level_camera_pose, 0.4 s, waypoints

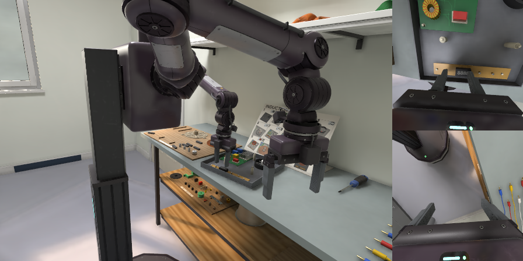R 216 254 444, 0 100 0, 97 0 25, 110. L 126 415 951, -1 100 0, 70 1 -71, 47. Base. Camera 466, 1 27 96, 100 -2 0
R554563361500600500597500525110 L532604488499600500570501429047 B500500500

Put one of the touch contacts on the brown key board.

L509600522500600500562500422028
